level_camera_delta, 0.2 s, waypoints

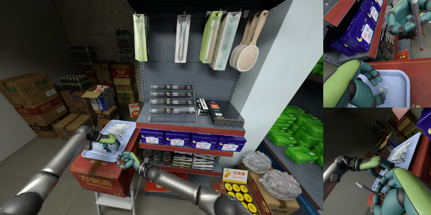R -248 575 358, -98 0 -20, -20 0 98, 0, tips 18 36 106, 19 55 108, 7 45 63, -10 43 56, -22 41 51. L -322 636 475, 0 100 -1, -90 0 -44, 23, tips 15 -28 124, 24 -66 125, 6 -65 125, -10 -40 66, -22 -39 59. Camera 1473, 0 53 84, 100 0 0

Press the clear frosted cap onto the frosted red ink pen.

R500499500500500500501t501505498i501496498m500500500r500500500l501499501 L500508500500501498496t500497499i500500500m500499500r500500500l500500500
